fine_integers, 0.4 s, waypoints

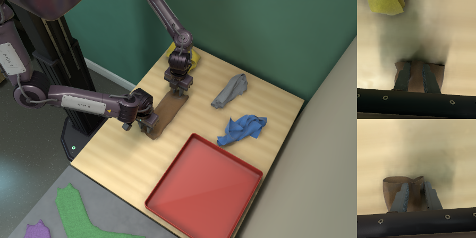R 396 -72 821, 0 1 -100, -100 0 0, 28. L 412 148 818, 0 0 -100, 100 0 0, 22. Base. Camera 799 -510 1957, -24 42 -88, 85 53 2
39572,-7167,82058,-22182,22171,44,2759,41168,14842,81769,-22244,-22172,34,2178,0,0,0

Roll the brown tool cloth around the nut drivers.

39701,-7165,82665,-22245,22173,14,2061,41473,14793,82171,-22257,-22186,93,1580,50,53,7
